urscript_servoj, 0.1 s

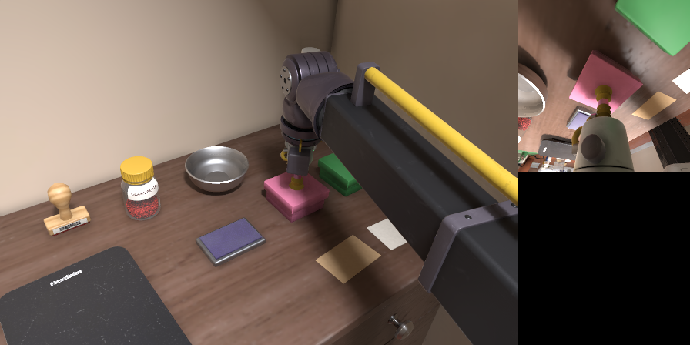R joints -30 91 239 198 0 -91 30, 847 453 857, 0 0 -100, 0 -100 0, 40. Torso joints 530. Camera 282 434 1301, 79 12 -60, 17 -98 4
servoj([-0.5165, 1.5928, 0.239, 0.198, -0.0005, -1.5899, 0.5156])
rq_move(0)
set_torso([0.530])

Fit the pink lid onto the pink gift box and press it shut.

servoj([-0.5166, 1.6026, 0.239, 0.198, -0.0005, -1.5999, 0.5157])
